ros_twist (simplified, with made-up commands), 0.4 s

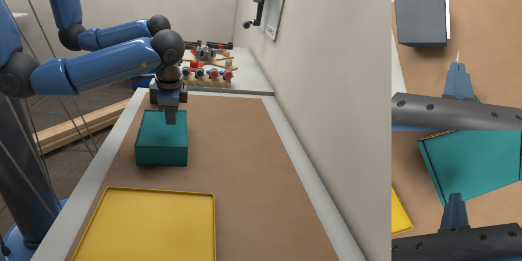R 461 -76 160, 0 26 -97, 0 97 26, 0. L 433 248 160, 17 36 -92, 95 -32 5, 0. Base. Camera 530 -688 512, 1 85 -53, 100 3 5

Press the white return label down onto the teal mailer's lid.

right_twist: {linear: {x: 0.000, y: 0.000, z: 0.000}, angular: {x: 0.00, y: 0.00, z: 0.00}}
right_gripper: {position: 0.000}
left_twist: {linear: {x: -0.032, y: -0.116, z: -0.006}, angular: {x: -1.18, y: -0.46, z: 1.16}}
left_gripper: {position: 0.000}
cmd_vel: {linear: {x: 0.000, y: 0.000}, angular: {z: 0.000}}
